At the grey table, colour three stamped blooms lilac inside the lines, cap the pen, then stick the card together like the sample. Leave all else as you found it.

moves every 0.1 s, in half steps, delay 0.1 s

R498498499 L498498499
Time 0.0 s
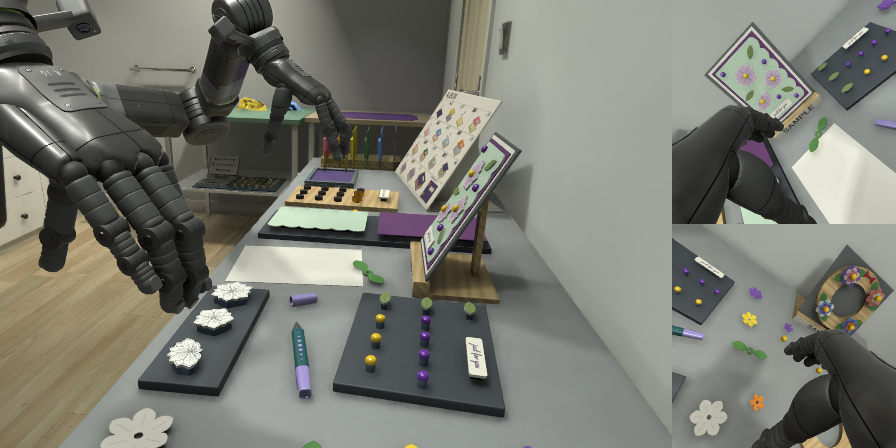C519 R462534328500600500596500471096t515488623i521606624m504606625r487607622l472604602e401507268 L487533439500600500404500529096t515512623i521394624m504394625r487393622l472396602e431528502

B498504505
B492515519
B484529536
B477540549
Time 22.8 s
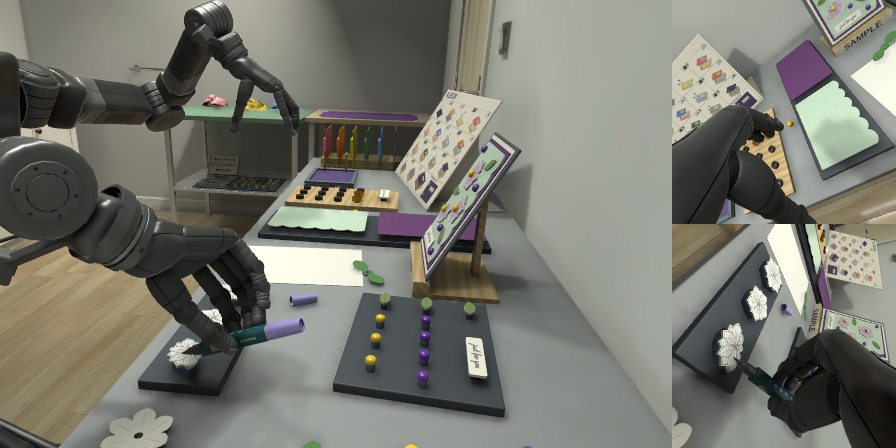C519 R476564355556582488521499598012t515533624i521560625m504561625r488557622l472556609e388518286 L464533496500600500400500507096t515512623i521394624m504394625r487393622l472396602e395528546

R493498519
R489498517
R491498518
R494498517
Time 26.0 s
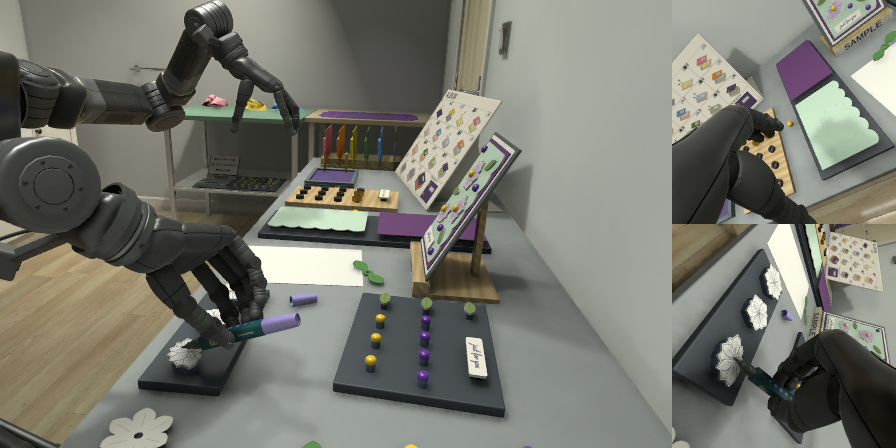C519 R474564359556582488522499598012t515533624i521560625m504561625r488557622l472556609e389517286 L464533496500600500400500507096t515512623i521394624m504394625r487393622l472396602e395528545

R487498503
R492498485
R498498478
R500498482
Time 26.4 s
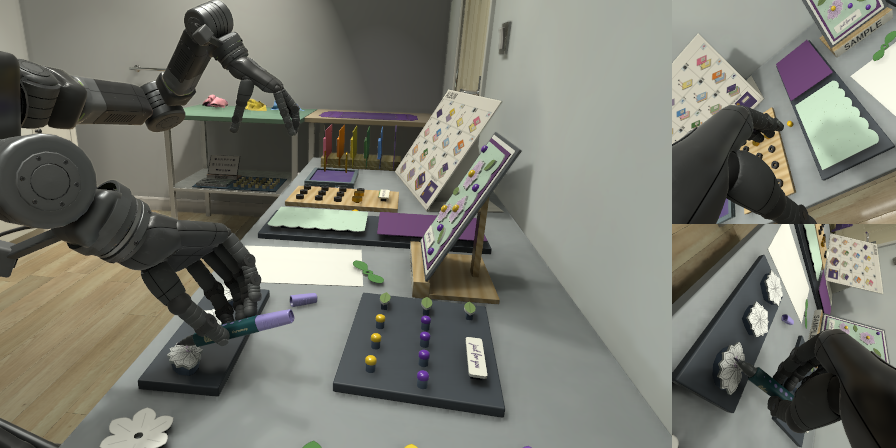C519 R472564359556582488522499598012t515533624i521560625m504561625r488557622l472556609e387518285 L464533496500600500400500507096t515512623i521394624m504394625r487393622l472396602e395528545

R507498481
R511498479
R512498490
R508498506
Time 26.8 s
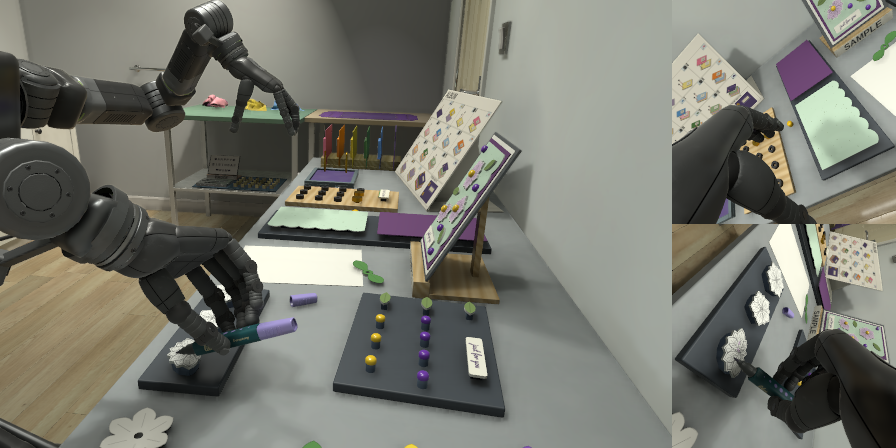C519 R474564355556582488522499598012t515533624i521560625m504561625r488557622l472556609e387518285 L464533496500600500400500507096t515512623i521394624m504394625r487393622l472396602e395528545

R502498517
R496498521
R493498521
R494496520
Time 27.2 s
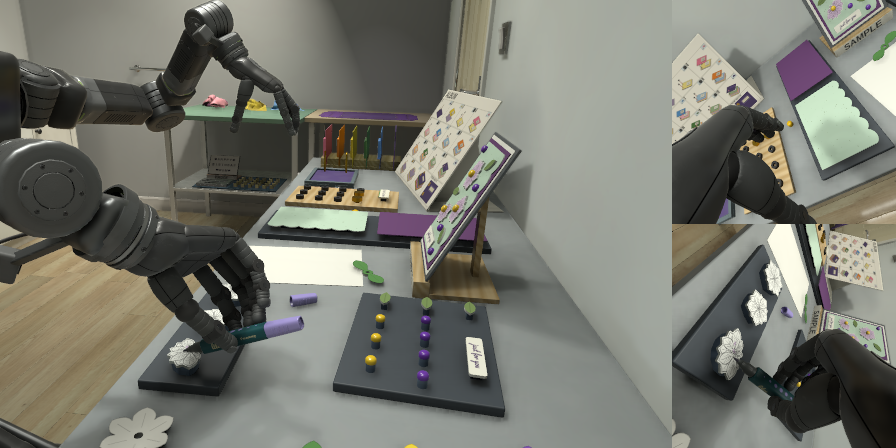C519 R475564358556582488521499598012t516533624i521560625m504561625r488557622l472556609e389518286 L464533496500600500400500507096t515512623i521394624m504394625r487393622l472396602e395528545

R489496517
R483498511
R482498495
R490498481
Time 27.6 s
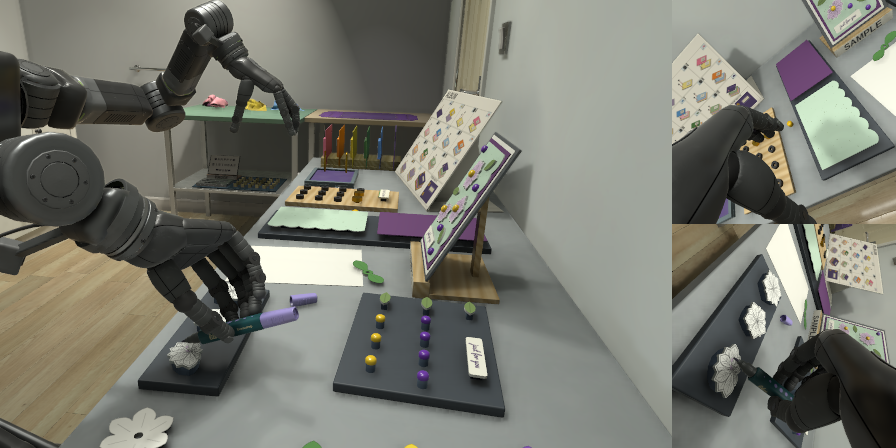C519 R472564361556582488522499598012t515533624i521560625m504561625r488557622l472556609e389518286 L464533496500600500400500507096t515512623i521394624m504394625r487393622l472396602e395528545

R496498478
R502498479
R506498480
R507498481
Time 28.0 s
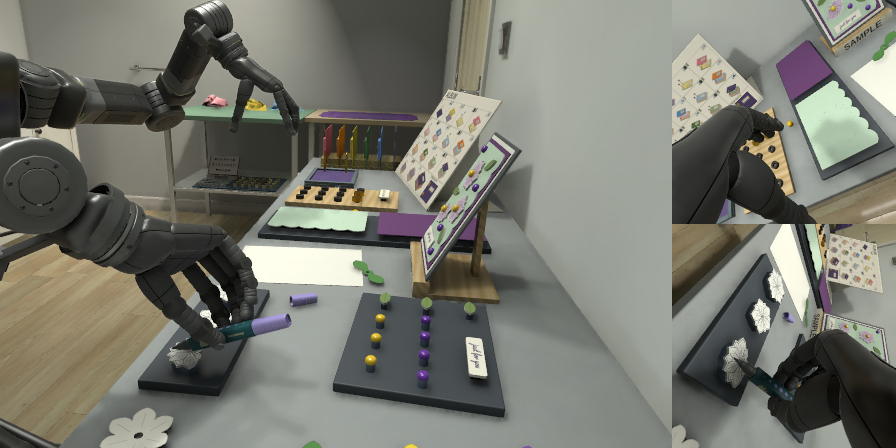C519 R472564357556582488522499598012t515533624i521560625m504561625r488557622l472556609e386518285 L464533496500600500400500507096t515512623i521394624m504394625r487393622l472396602e395528545

R512498486e502494501
R516498490e509492505
R515498501
R508500511
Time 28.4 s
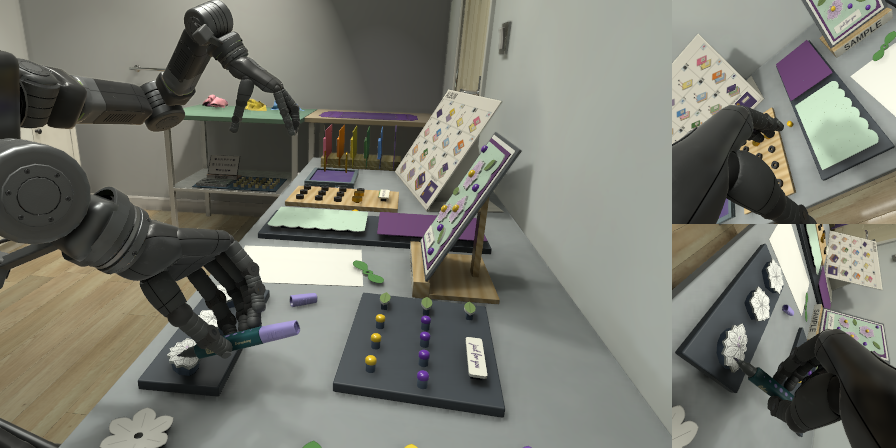C519 R475564354556582488521499598012t516533624i521560625m504561625r488557622l472556609e387517286 L464533496500600500400500507096t515512623i521394624m504394625r487393622l472396602e395528546

R499498515
R491496518
R489498517
R493498519
